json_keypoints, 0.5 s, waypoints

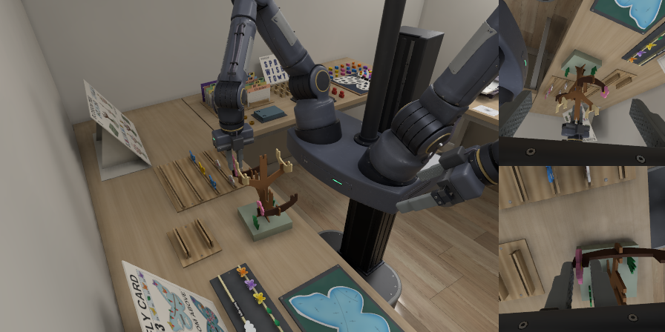R 411 -141 172, 0 0 -100, -98 21 0, 19. L 283 328 313, 18 -66 -73, 97 26 0, 110. Base. Camera 816 547 731, -45 -68 -58, -82 57 -4
{"right": {"points": [411.8, -140.5, 292.0, 430.3, -145.0, 172.0, 392.7, -136.7, 172.1]}, "left": {"points": [261.3, 407.2, 401.1, 345.3, 344.9, 313.3, 219.8, 311.0, 313.6]}, "base": [0.0, 0.0, 0.000]}

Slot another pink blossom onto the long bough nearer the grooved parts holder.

{"right": {"points": [403.7, -160.1, 318.4, 422.1, -164.6, 198.4, 384.4, -156.6, 198.5]}, "left": {"points": [261.5, 407.3, 401.0, 345.4, 345.1, 313.2, 219.9, 311.2, 313.5]}, "base": [0.0, 0.1, 0.000]}
